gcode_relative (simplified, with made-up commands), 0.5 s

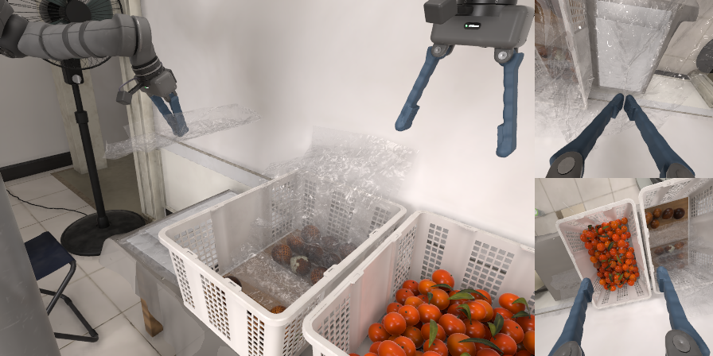R 503 -517 484, 0 0 -100, 11 99 0, 124. L 485 109 354, 41 -1 -91, 1 100 0, 2. Camera -20 -623 624, 69 59 -42, 66 -75 3

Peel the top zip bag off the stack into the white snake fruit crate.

T2 G91 G1 X-15.3 Y1.7 Z51.8 A0.0 B0.0 C0.0 S5.0
